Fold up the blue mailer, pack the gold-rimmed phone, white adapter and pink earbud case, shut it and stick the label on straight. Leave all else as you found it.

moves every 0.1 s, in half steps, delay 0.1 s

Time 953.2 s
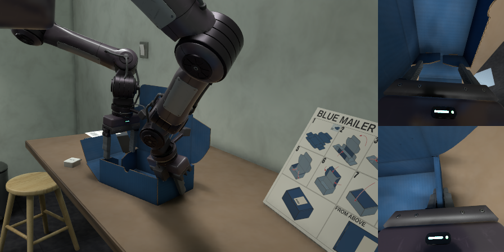C513 R496603488528588538579501439013e508501401 L447588519492599507436500423091e385493519

hold
hold
hold
R500538498505500493497
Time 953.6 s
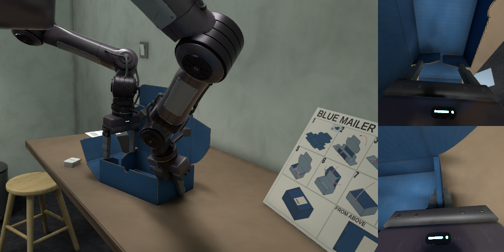C513 R496603487528588538579501439011e508502401 L447588519492599507436500423091e385493519

hold
hold
hold
hold
R500540498
hold
R500542498
hold
R500544498
hold
hold
hold
L494524499498500502500
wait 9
R500546498
hold
hold
hold
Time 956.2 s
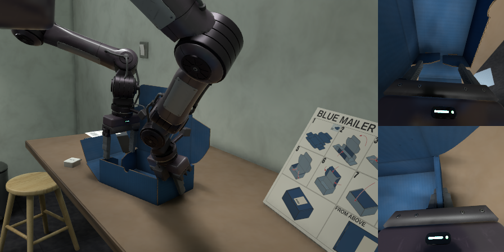C513 R496603487528588538579501439010e508502401 L447588519492599507437500423091e385493519

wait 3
R500538498505500493495
R500528498
R500520498
R500512498
R500508500
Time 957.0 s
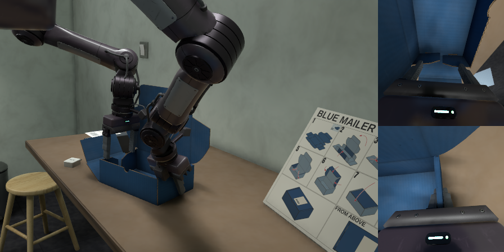C513 R496603487528588537579501439010e508502401 L447588519492599507436500423091e384493519

R498506500507500495495
hold
hold
hold
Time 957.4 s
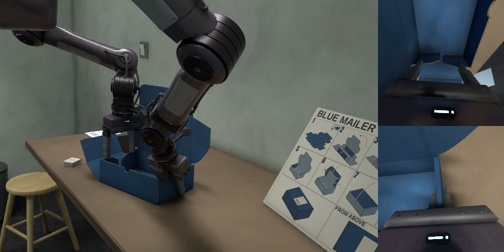C513 R496603487528589537579500439009e508502400 L447588519492599507436500423091e384493519

R505506497507500495510
R509508493507500495505
R509508491
hold
R507520491
